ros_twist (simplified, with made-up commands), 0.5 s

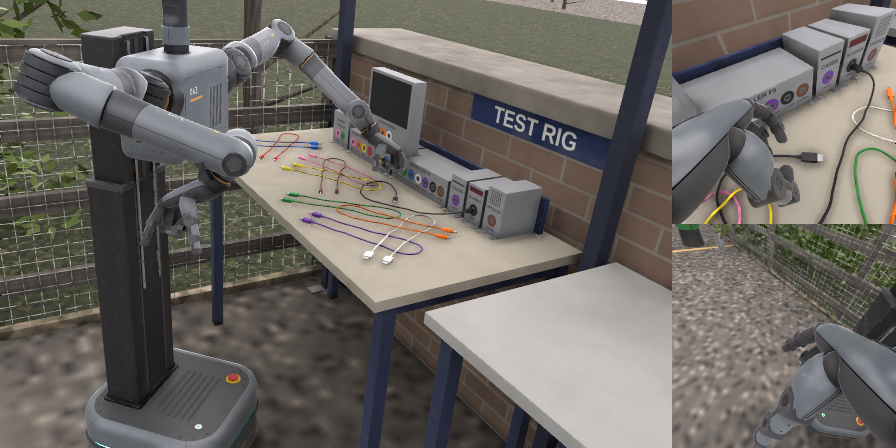R 279 -438 1021, 4 -46 -89, -97 19 -14, 71, tips 17 -13 122, 29 105 124, 6 44 75, -13 40 67. L 523 453 913, 16 -44 -89, -84 -53 11, 17, tips 17 -23 107, 26 -69 109, 6 -44 75, -13 -41 67. Base. Camera 854 -1386 1568, -24 88 -41, 96 29 7

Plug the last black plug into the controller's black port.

right_twist: {linear: {x: 0.000, y: 0.000, z: 0.000}, angular: {x: 0.00, y: 0.00, z: 0.00}}
right_gripper: {position: 0.071}
right_thumb: {thumb_x: 0.000, thumb_y: 0.000, thumb_z: 0.000}
right_index: {index_x: 0.000, index_y: 0.000, index_z: 0.000}
right_middle: {middle_x: 0.000, middle_y: 0.000, middle_z: 0.000}
right_ring: {ring_x: 0.000, ring_y: 0.000, ring_z: 0.000}
left_twist: {linear: {x: 0.054, y: 0.000, z: -0.065}, angular: {x: -0.01, y: -0.01, z: -0.33}}
left_gripper: {position: 0.017}
left_thumb: {thumb_x: 0.000, thumb_y: 0.000, thumb_z: 0.000}
left_index: {index_x: 0.000, index_y: 0.000, index_z: 0.000}
left_middle: {middle_x: 0.000, middle_y: 0.000, middle_z: 0.000}
left_ring: {ring_x: 0.000, ring_y: 0.000, ring_z: 0.000}
cmd_vel: {linear: {x: 0.000, y: 0.000}, angular: {z: 0.000}}
